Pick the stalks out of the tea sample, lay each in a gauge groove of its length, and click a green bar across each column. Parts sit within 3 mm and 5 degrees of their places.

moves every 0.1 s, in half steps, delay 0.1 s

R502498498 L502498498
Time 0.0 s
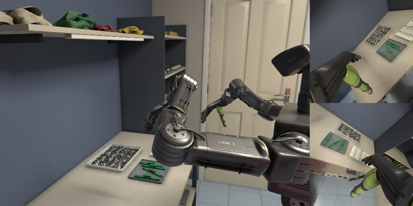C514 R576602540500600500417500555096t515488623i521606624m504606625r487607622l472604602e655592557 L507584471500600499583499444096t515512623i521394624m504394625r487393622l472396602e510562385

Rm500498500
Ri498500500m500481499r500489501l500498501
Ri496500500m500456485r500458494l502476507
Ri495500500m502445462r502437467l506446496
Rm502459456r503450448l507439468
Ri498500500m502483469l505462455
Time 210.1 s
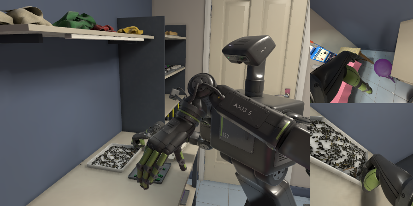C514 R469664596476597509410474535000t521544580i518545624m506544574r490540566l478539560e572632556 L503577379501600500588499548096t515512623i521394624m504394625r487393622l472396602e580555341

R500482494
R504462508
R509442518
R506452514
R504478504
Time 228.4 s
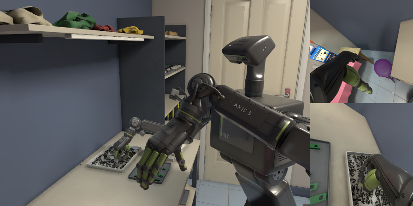C514 R453661556500600500419500442000t518539606i519553608m506544565r490542558l479541553e543626561 L503577378501600500588499548096t515512623i521394624m504394625r487393622l472396602e580555341

R518480507498508502500
R537464517496518504500
R553462524496528506500
R563470528496534508500
R567482532496538508500e575528474
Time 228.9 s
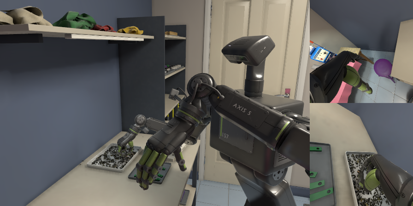C514 R461655560496600498411496455000t518539606i519553608m506544565r490542558l479541553e556629560 L503577379501600500588499548096t515512623i521394624m504394625r487393622l472396602e580555341

R565492534498538508500e573528466
R565498532498536508500e571524462
R565500530498536508500
R565500530498536508500
R565498532500536508500
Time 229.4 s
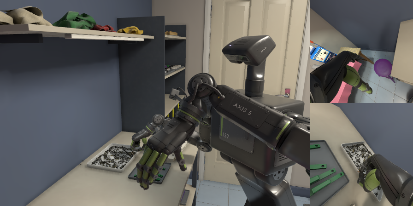C514 R476654568488599498402488485000t518539606i519553608m506544565r490542558l479541553e572635552 L503577379501600500588499548096t515512623i521394624m504394625r487393622l472396602e580555341

R565498532500536508500
R565500530500538508500
R565500530502538508500
R565500528502536508500
R561510528502534508500
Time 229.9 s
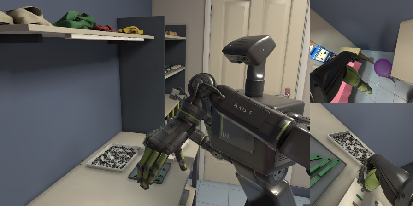C514 R494654577480598504404480520000t518539606i519553608m506544565r490542558l479541553e587638538 L503577378501600500588499548096t515512623i521394624m504394625r487393622l472396602e580555341

R557520526502532506500e547496451
R541530519502524504500e545486473
R524532509502514502500e536486487
R510522504e518492495
hold
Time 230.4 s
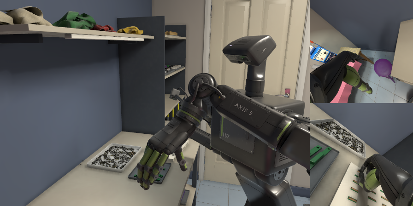C514 R506659583477597512413474542000t518539606i519553608m506544565r490542558l479541553e599636527 L503577378501600500588499548096t515512623i521394624m504394625r487393622l472396602e580555341

hold
hold
hold
hold
R500498500
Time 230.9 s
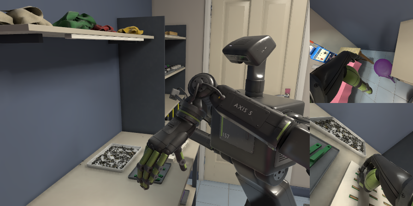C514 R506660583477597512413474543000t518539606i519553608m506544565r490542558l479541553e599636527 L503577378501600500588499548096t515512623i521394624m504394625r487393622l472396602e580555341

R498498502
hold
hold
hold
R502504500500504502500e504498496
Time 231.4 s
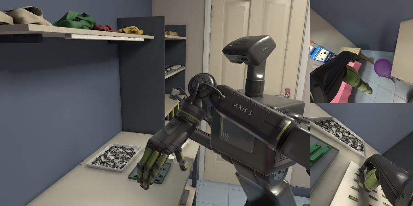C514 R506660583477597512413474543000t518539606i519553608m506544565r490542558l479541553e599636527 L503577378501600500588499548096t515512623i521394624m504394625r487393622l472396602e580555341

R504510502500506502500e508496496
R506514502e510494500
R504512500500502500500e510494504
R502506500e510492508
R500504498m500501500e508492510
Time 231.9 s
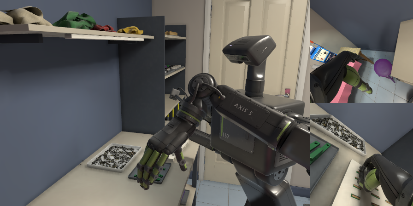C514 R506663584477596513415473545000t518540606i519553608m506544565r490542558l479541553e601635528 L503577378501600500588499548096t515512623i521394624m504394625r487393622l472396602e580555341

Rt500501499i500499499m500500502r500500502l501499501e506496506
Rt500497500i499504500m500498504r500498503l500500503
Rt500494501i499507500m500499507r500499506l500499504
Rt500493501i499507500m500501505
Rt500493501m500501504r500500504
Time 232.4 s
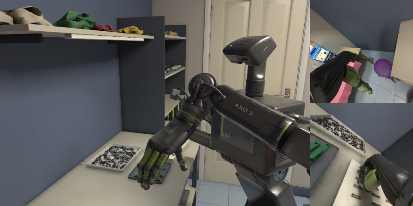C514 R506663583477596513415473545000t517539605i519557608m506542569r490540562l479541556e602634529 L504577378501600500588499548096t515512623i521394624m504394625r487393622l472396602e580555341

Rt500493502l500500502
Rt500493502m500500502
R502504500t500494503
R502500500t501494502l500499501e506494502
R504492502i500499500e512488512
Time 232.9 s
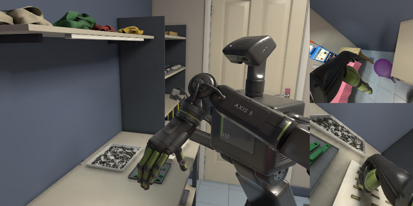C514 R506662583477596513415474545003t517534605i518561608m506543574r490540566l478540559e602634529 L503577378501600500588499548096t515512623i521394624m504394625r487393622l472396602e580555341

R508478512e521476527
R513466522500500502500t500501501e521472535
R508474516t499503500
Rt499504499
R500496500
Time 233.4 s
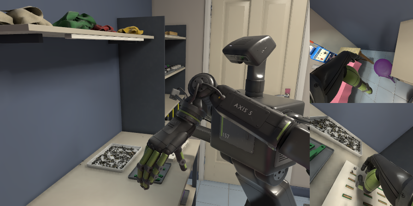C514 R508658587477596512415474545006t518531607i518561608m506543574r490540566l478539559e606629535 L504577379501600500588499548096t515512623i521394624m504394625r487393622l472396602e580555341

R500498500
hold
hold
hold
hold
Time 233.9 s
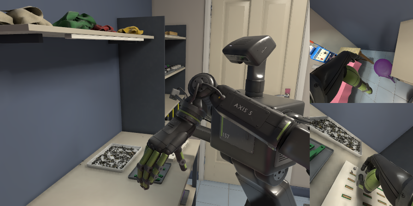C514 R508657587477596512415473545004t517533606i518561608m506543574r490540566l478539559e606629535 L503577378501600500588499548096t515512623i521394624m504394625r487393622l472396602e580555341

R484486502498492498500
R466476507498480494500
R452478511498472492500
R442486514498466492500
R438492512498464490500
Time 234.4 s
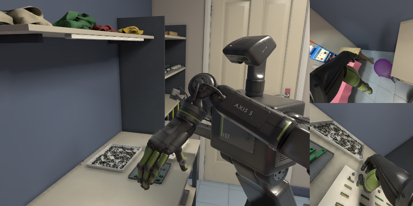C514 R501654588479597508409477535004t517533606i518561608m506543574r490540566l478539559e602625547 L503577378501600500588499548096t515512623i521394624m504394625r487393622l472396602e580555341

R436494512498464490500
R436496510498464490500
R436496510500464490500
R438498510502464490500
R438498510502464490500
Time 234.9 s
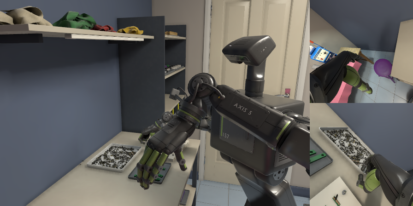C514 R484654591487599500401487502004t517533606i518561608m506543574r490540566l478539559e585615569 L503577379501600500588499548096t515512623i521394624m504394625r487393622l472396602e580555341

R438500510502464490500
R440506508502464492500
R442518508504466492500
R448528508504470492500
R458530505504476494500
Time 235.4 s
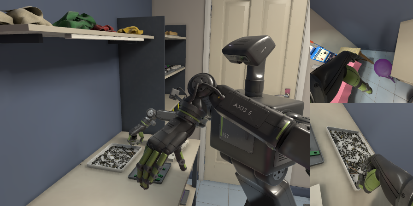C514 R468656593497600498405497468004t517533606i518561608m506543574r490540566l478539559e561608578 L503577379501600500588499548096t515512623i521394624m504394625r487393622l472396602e580555341

R472524503502482496500
R488512502
hold
R504498500502500502500
hold
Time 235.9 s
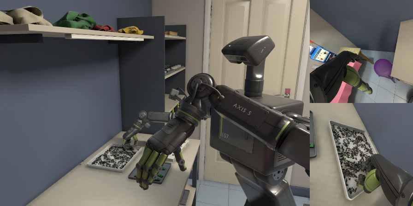C514 R461662594501600499410500456004t517533606i518561608m506543574r490540566l478539559e549607578 L503577378501600500588499548096t515512623i521394624m504394625r487393622l472396602e580555341

hold
R508504490
R515514478
R517520473
R513522476
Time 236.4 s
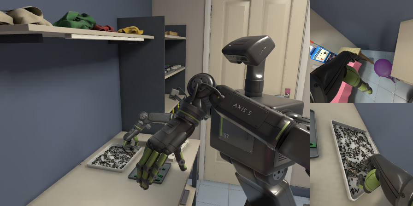C514 R462663592500600500410500456004t517533606i518561608m506543574r490540566l478539559e551608577 L503577379501600500588499548096t515512623i521394624m504394625r487393622l472396602e580555341

R510518484
R506512492
R504508496
hold
Rt501498502
